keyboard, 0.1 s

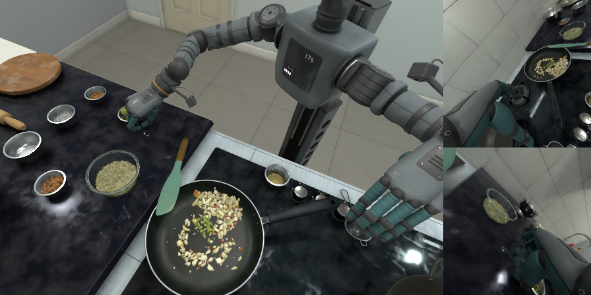R -239 597 510, -34 94 -5, -71 -29 -64, 0, tips 17 36 106, 21 53 109, 6 45 63, -11 43 56, -22 42 51. L 272 382 179, 0 100 0, 82 0 57, 96, tips 15 12 123, 21 -106 124, 4 -106 125, -13 -107 122, -28 -104 102. Camera 628, 2 80 59, 100 -3 0

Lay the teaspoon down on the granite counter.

R> d1 s1 i3 j2
